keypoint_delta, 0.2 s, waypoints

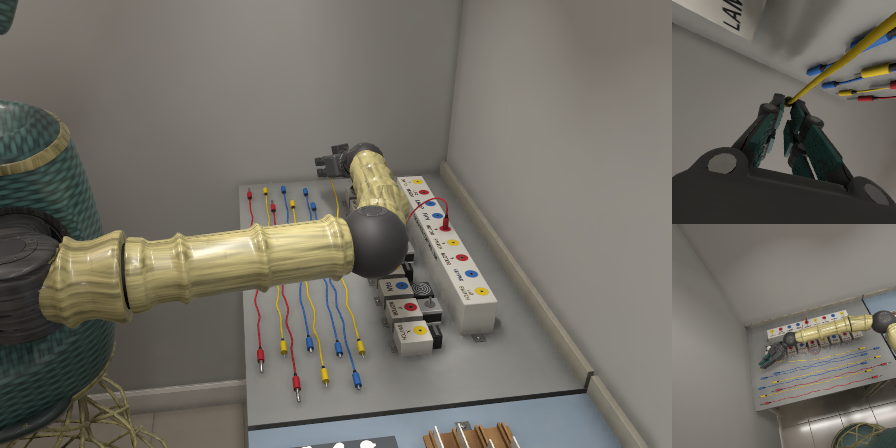R -25 712 1513, -42 43 80, -88 -1 -47, 12. Base. Camera 810, 0 51 86, 100 -1 0

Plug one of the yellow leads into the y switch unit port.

R511448509482536466505536473 B500500500
